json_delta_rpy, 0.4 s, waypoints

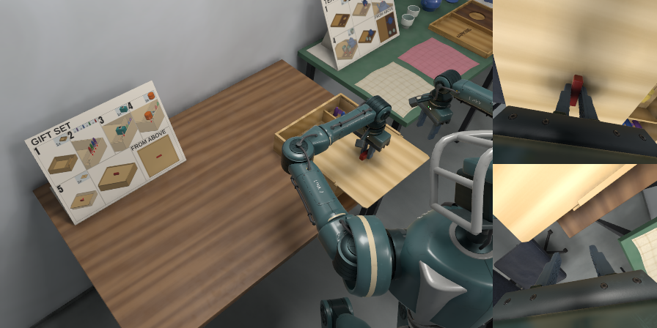R 604 -169 107, 1 0 -100, 96 27 0, 55. L 518 52 96, 6 -8 -100, 80 60 0, 16. Base. Camera -418 506 1172, 64 -4 -76, -5 -100 1

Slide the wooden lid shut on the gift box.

{"right": {"position": {"x": -0.1, "y": -0.1, "z": 0.1}}, "left": {"position": {"x": 48.9, "y": 36.9, "z": -0.4}, "grip": 0.00}, "base": {"forward": 0.1, "left": 0.0, "turn_left": 0.0}}
